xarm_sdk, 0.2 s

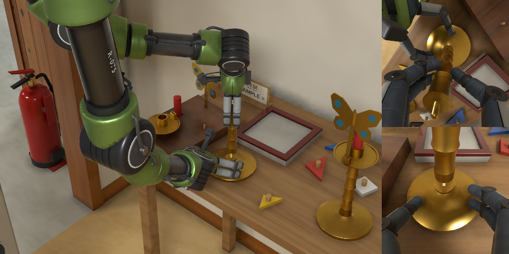R 535 -86 791, 83 2 -56, 9 -99 10, 65, tips 0 -42 145, 12 40 146, -12 40 146. L 564 -82 913, -5 -4 -100, 76 64 -7, 14, tips 0 16 144, 12 -15 145, -12 -16 146. Base. Camera -368 -902 1823, 55 58 -60, 71 -70 -2
right.set_servo_cartesian([534.6, -85.8, 790.5, 170.1, -55.4, 13.3])
right.set_gripper_position(441)
right.move_thumb(0.0, -42.1, 145.4)
right.move_index(11.5, 40.4, 146.4)
right.move_middle(-11.5, 40.4, 146.1)
left.set_servo_cartesian([564.5, -81.6, 913.0, -176.2, 0.1, 130.2])
left.set_gripper_position(94)
left.move_thumb(0.0, 15.5, 143.5)
left.move_index(11.5, -14.8, 145.3)
left.move_middle(-11.5, -16.3, 145.6)
base.move(0.0, 0.0, 0.0)

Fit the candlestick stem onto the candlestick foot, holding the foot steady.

right.set_servo_cartesian([534.3, -85.7, 783.8, 167.9, -54.6, 14.8])
right.set_gripper_position(483)
right.move_thumb(0.0, -49.1, 146.4)
right.move_index(11.5, 40.8, 146.4)
right.move_middle(-11.5, 38.4, 147.1)
left.set_servo_cartesian([566.6, -79.3, 908.2, -174.7, -0.2, 130.2])
left.set_gripper_position(0)
left.move_thumb(0.0, -10.2, 129.8)
left.move_index(11.5, 6.0, 135.5)
left.move_middle(-11.5, 7.5, 133.8)
base.move(0.1, 0.2, 0.0)
